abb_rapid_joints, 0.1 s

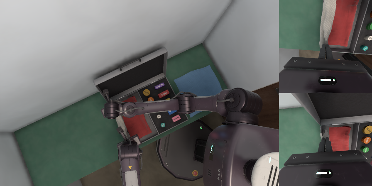R joints 28 2 -18 80 5 -103 65, 589 -160 944, 10 -14 -99, -81 -59 0, 2. L joints 91 16 -111 92 -60 -4 112, 477 -7 945, 10 -14 -99, -81 -59 0, 2. Torso joints 828. Base. Camera 430 -57 2110, 3 -18 -98, -98 -18 0
T_ROB_R: MoveAbsJ [27.7,2.4,-18.2,80.3,4.5,-102.5,64.9], vmax, fine, tool0;
T_ROB_R: g_MoveTo 1.8;
T_ROB_L: MoveAbsJ [91.0,15.7,-110.8,92.0,-60.2,-3.8,112.2], vmax, fine, tool0;
T_ROB_L: g_MoveTo 1.9;
Set_torso [828.0];
Set_base [0.0,0.0,0.0];

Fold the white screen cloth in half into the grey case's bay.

T_ROB_R: MoveAbsJ [27.6,2.4,-18.3,79.9,4.5,-102.1,64.9], vmax, fine, tool0;
T_ROB_R: g_MoveTo 0.0;
T_ROB_L: MoveAbsJ [90.7,15.5,-111.0,91.6,-60.0,-3.9,112.0], vmax, fine, tool0;
T_ROB_L: g_MoveTo 0.0;
